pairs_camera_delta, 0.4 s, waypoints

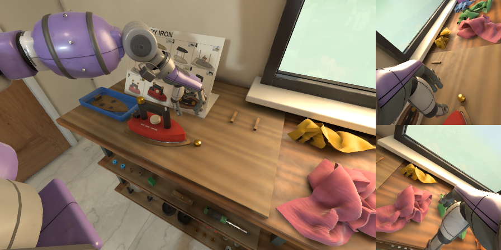R 382 142 200, 0 73 68, 65 -52 55, 96, tips 15 -12 123, 21 106 124, 4 106 125, -13 107 122. L 1 -43 497, -1 73 68, -96 18 -21, 36, tips 15 -21 125, 24 -72 125, 6 -72 125, -10 -40 66. Base. Head 41 43. Camera 458, 0 -73 -68

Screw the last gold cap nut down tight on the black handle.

R: position x=+0 y=+0 z=+0 | L: position x=+34 y=+77 z=+51 rotation rx=+0.1 ry=-18.8 rz=-18.3 grip=-1 thumb thumb_x=+0 thumb_y=+0 thumb_z=+0 index index_x=+0 index_y=+0 index_z=+0 middle middle_x=+0 middle_y=+0 middle_z=+0 ring ring_x=+0 ring_y=+1 ring_z=-1 | base forward=+0 left=+0 turn_left=+0.0 | head pan=-0.1 tilt=+0.0
